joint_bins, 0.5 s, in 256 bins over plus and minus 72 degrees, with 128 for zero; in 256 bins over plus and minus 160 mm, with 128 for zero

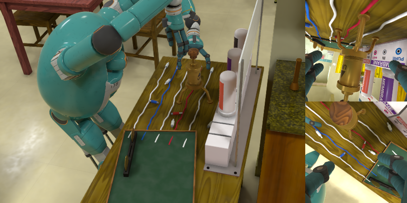R joints 146 53 -84 88 -56 100 -68, 456 -60 289, 2 1 -100, 73 -69 1, 70, tips 0 -44 146, 12 42 146, -12 43 146. L joints -46 131 53 117 21 20 -13, 469 111 99, 27 -85 -45, 92 36 -14, 109, tips 0 63 145, 12 -62 147, -12 -62 147. Torso joints 408. Base. Camera 901 -1252 1046, -34 71 -62, 93 37 -9

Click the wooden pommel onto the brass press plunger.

done
